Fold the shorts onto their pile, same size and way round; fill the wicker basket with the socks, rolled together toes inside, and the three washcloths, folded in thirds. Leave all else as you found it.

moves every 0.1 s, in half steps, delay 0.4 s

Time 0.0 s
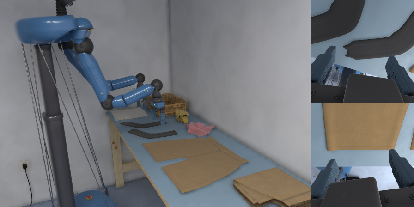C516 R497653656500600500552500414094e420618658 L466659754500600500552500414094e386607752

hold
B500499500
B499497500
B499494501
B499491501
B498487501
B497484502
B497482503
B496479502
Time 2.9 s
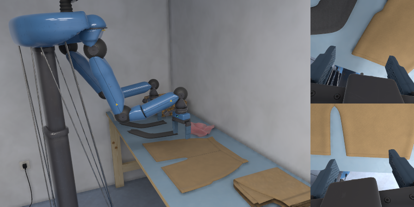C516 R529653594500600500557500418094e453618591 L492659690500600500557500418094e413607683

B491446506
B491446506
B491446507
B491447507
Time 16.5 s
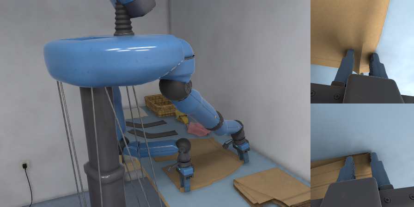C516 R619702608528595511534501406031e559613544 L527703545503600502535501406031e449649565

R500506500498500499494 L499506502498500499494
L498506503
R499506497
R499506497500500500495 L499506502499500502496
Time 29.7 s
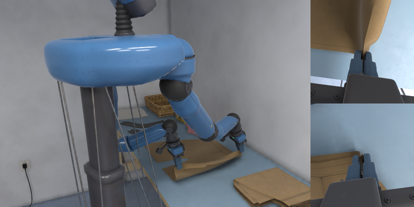C516 R616688616530592525539513409008e552624537 L521681562519598506535500406006e435649567

R489478526507498500500 L478480557501500494500
R487480530507498500500 L477482563501500494500
R486480531507496500500 L476482567
R487480534507496500500 L475482569500500496500
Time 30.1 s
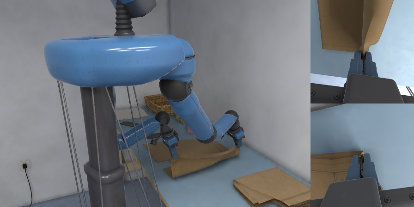C516 R614683621531589533542519411008e550625536 L516673574525597509535500406006e429648566

R486480536507498500500 L474484571501500494500
R485480537507498500500 L473486573500500496500
R485480537507496500500 L473486573500500496500
R484482535505496499500 L475486569500500496500
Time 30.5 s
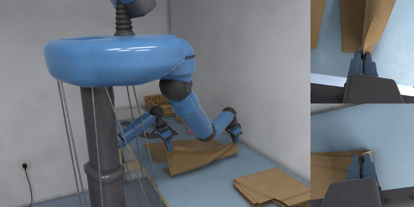C516 R611678628530587539544523413008e549624538 L511669588528595509534499406006e426647562

R485484533505498499500 L477488563
R487484530504498500500 L478490557501500498500
R489488526504498500500 L481492552499500497500
R491490523 L484492542499500497500
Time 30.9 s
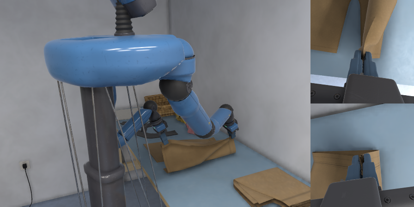C516 R608674636529585544546527415008e549622542 L506666604533594508534497406006e429647557

R493490517503498499500 L488492532
R496494507 L493496517
hold
hold
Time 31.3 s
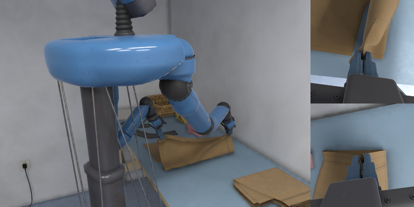C516 R605672642529584547547530417008e549619545 L501664616535593508534495406006e436648558

hold
hold
L500500500
hold
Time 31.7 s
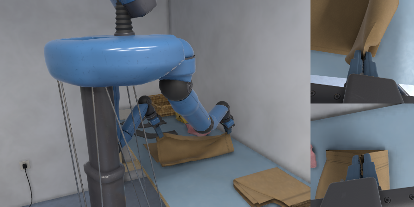C516 R604671644529583547548530418008e548618546 L500663619535593508534495406006e438649560

hold
hold
hold
hold
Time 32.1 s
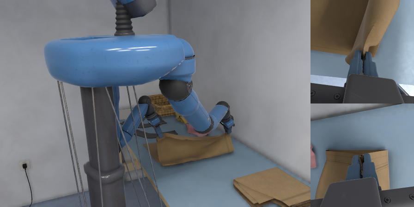C516 R604671644529583547548530418008e548618546 L500663619535593508534495406006e438649560

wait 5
L499500497
R502498497 L500500496 B501502500
R501498494 L501498494 B501503500
R502500492 L503498495 B501504500
R502502492 L502500492 B502504500
R504498489 L503500488 B503505500
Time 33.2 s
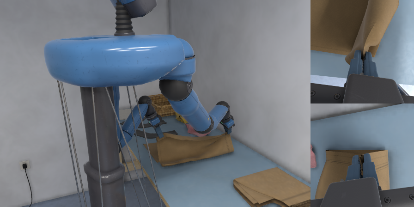C516 R604671644529583547548530418008e548618546 L500663619535593508534495406006e438649560

R505498487 L505498487 B503506500
R506500485 L506498485 B502507500
R506500485 L505500484 B503508500
R505498484 L504500481 B503509500
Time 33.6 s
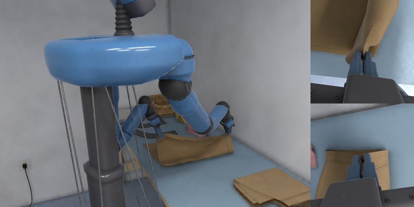C516 R604671644529583547548530418008e548619546 L500663619535593508534495406006e437649561

R506498482 L506500482 B504510500
R508500479 L507500481 B504510500
R509500477 L509498477 B505511500
R509500477 L510498476 B505511500
